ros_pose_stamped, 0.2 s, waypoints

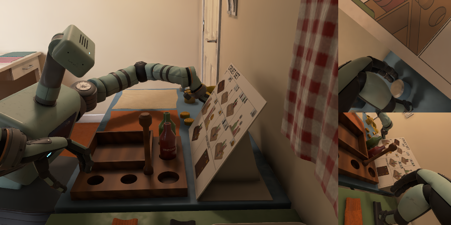R 417 -355 172, 38 14 -91, 52 79 34, 40, tips 13 13 104, 18 66 105, 4 65 105. L 670 292 19, 0 0 -100, -100 -5 0, 50, tips 13 -8 105, 18 -71 105, 4 -71 105. Base. Camera 671 -783 482, -15 92 -37, 99 15 -2
right_pose: {position: {x: 0.4169, y: -0.3546, z: 0.1720}, orientation: {x: 0.299, y: 0.931, z: 0.127, w: 0.163}}
right_gripper: {position: 0.0400}
right_thumb: {thumb_x: 0.0127, thumb_y: 0.0131, thumb_z: 0.1043}
right_index: {index_x: 0.0176, index_y: 0.0659, index_z: 0.1051}
right_middle: {middle_x: 0.0036, middle_y: 0.0654, middle_z: 0.1053}
left_pose: {position: {x: 0.6697, y: 0.2916, z: 0.0188}, orientation: {x: 0.726, y: -0.688, z: -0.002, w: 0.001}}
left_gripper: {position: 0.0501}
left_thumb: {thumb_x: 0.0126, thumb_y: -0.0080, thumb_z: 0.1049}
left_index: {index_x: 0.0180, index_y: -0.0706, index_z: 0.1051}
left_middle: {middle_x: 0.0035, middle_y: -0.0707, middle_z: 0.1052}
base: {forward: 0.0000, left: 0.0000, turn_left: 0.000}

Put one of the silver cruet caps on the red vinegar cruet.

right_pose: {position: {x: 0.4168, y: -0.3547, z: 0.1720}, orientation: {x: 0.299, y: 0.931, z: 0.127, w: 0.163}}
right_gripper: {position: 0.0398}
right_thumb: {thumb_x: 0.0129, thumb_y: 0.0133, thumb_z: 0.1041}
right_index: {index_x: 0.0175, index_y: 0.0659, index_z: 0.1051}
right_middle: {middle_x: 0.0036, middle_y: 0.0655, middle_z: 0.1052}
left_pose: {position: {x: 0.6698, y: 0.2917, z: 0.0189}, orientation: {x: 0.726, y: -0.688, z: -0.002, w: 0.001}}
left_gripper: {position: 0.0408}
left_thumb: {thumb_x: 0.0126, thumb_y: -0.0120, thumb_z: 0.1049}
left_index: {index_x: 0.0180, index_y: -0.0646, index_z: 0.1051}
left_middle: {middle_x: 0.0036, middle_y: -0.0657, middle_z: 0.1052}
